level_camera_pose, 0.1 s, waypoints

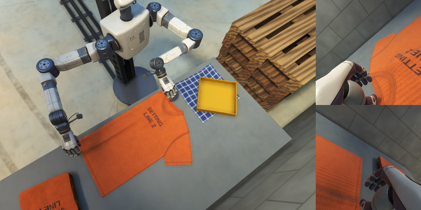R -432 1119 215, 15 97 -21, 32 -25 -92, 31, tips 15 24 124, 21 71 126, 4 71 126, -12 71 121, -27 73 109. L 80 1120 561, 16 96 -22, -50 27 82, 31, tips 15 -25 124, 21 -70 126, 4 -70 126, -12 -71 122, -28 -73 110. Base. Camera 2006, 2 91 40, 100 -2 0
R392780304515597479532475408031t500500500i500500500m500500500r500500500l500500500 L520780390516596478450527582031t500500500i500500500m500500500r500500500l500500500 B500500500

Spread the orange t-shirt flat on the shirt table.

R396780298515596477531474409032t500499500 L524780384516596476450529582031t500501500r500499500
